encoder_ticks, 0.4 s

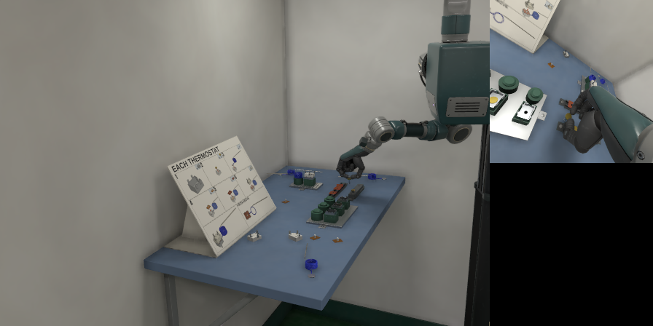R joints -27 38 -10 137 -5 -78 62, 332 -240 88, 2 1 -100, 89 -45 2, 2, tips 17 34 106, 19 57 108, 7 44 66, -10 41 60, -22 41 54. Torso joints 783. Base. Camera 365 1502 642, 19 -94 -27, -98 -19 -5
1741,2480,1932,3604,1988,1158,2750,2,17,34,106,19,57,108,7,44,66,-10,41,60,-22,41,54,783,0,0,2048

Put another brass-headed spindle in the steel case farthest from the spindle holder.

1924,2339,1722,3560,1872,1033,2697,0,17,36,105,19,54,107,7,44,66,-11,42,59,-21,41,53,783,0,0,2048
